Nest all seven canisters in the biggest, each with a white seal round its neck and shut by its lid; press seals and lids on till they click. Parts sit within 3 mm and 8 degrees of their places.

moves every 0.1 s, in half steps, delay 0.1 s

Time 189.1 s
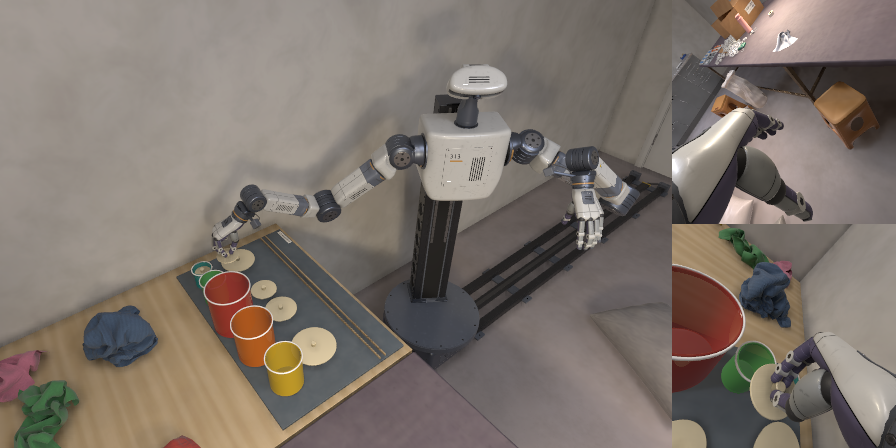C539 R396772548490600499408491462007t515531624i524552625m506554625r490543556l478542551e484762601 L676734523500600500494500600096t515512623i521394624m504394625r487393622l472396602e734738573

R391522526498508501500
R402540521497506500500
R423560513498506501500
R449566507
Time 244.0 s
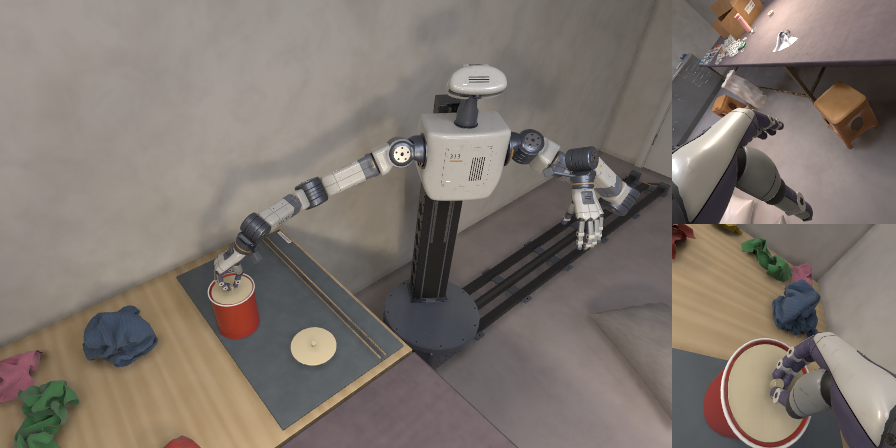C539 R413771507499600500405499469007t516535624i523558625m508556626r490543556l478542551e475740588 L676734523500600500494500600096t515512623i521394624m504394625r487393622l472396602e734738573

hold
hold
hold
R501504502499500498500
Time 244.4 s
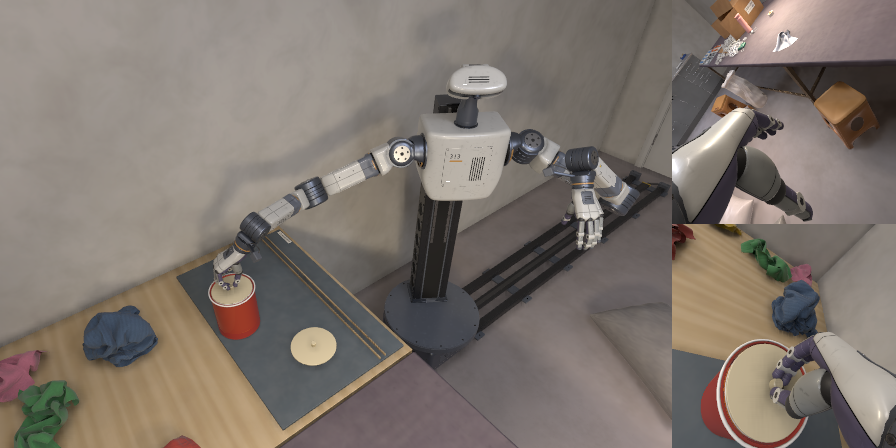C539 R413771507499600500405499469007t516534624i524557625m509556626r490543556l478542551e475740588 L676734523500600500494500600096t515512623i521394624m504394625r487393622l472396602e734738573

R503512500
R503518500
R502516499
hold
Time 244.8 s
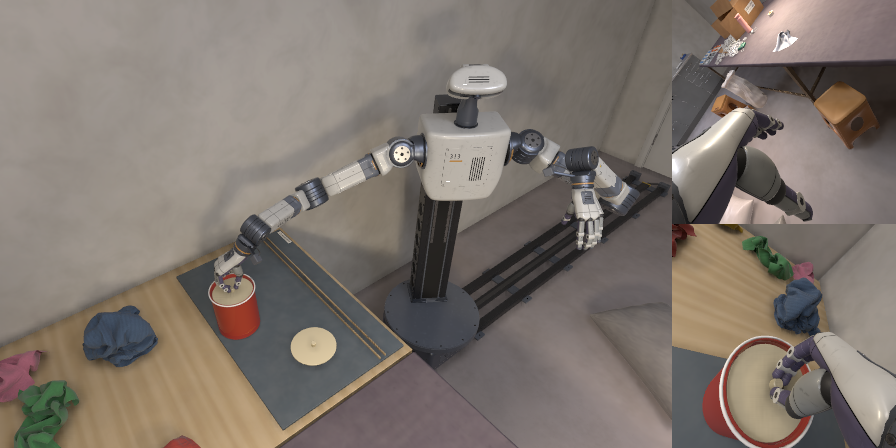C539 R413775507500600500405500469007t516534624i524557625m509556626r490543556l478542551e475741588 L676734523500600500494500600096t515512623i521394624m504394625r487393622l472396602e734738573

Ri498489496m496484491
hold
hold
hold
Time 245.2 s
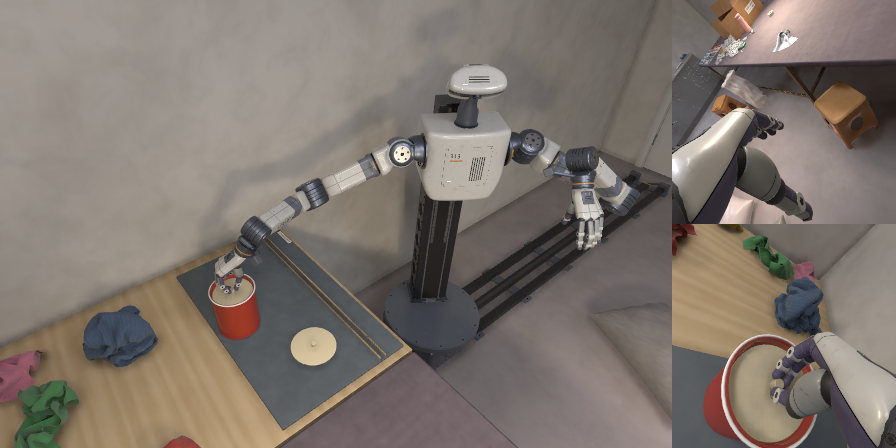C539 R414775507500600500405500469007t516535624i524557625m506556625r490543556l478542551e475741588 L676734523500600500494500600096t515512623i521394624m504394625r487393622l472396602e734738573

R501496502
R501500502t501516494i499494497m499491495
Rt500503499i500499499m500498499
Rt500498500i500502500m500502500
